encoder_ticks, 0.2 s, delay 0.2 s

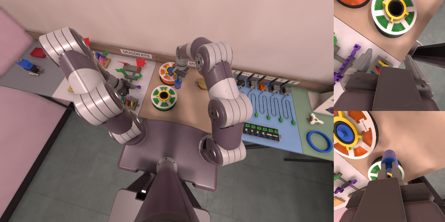R joints -27 42 21 70 0 47 49, 496 33 175, 1 1 -100, -39 -92 -1, 17. L joints 44 12 48 101 43 42 -148, 323 302 167, 17 -47 -87, -91 -41 4, 94. Torso joints 793. Base. Camera -3 14 823, 35 7 -93, 21 -98 0
1743,2524,2283,2848,2052,2578,2611,17,2550,2179,2590,3194,2538,2525,369,94,793,0,0,2048

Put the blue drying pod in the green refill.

1605,2441,2313,2930,2057,2552,2745,0,2549,2179,2590,3194,2540,2525,370,94,793,0,0,2048
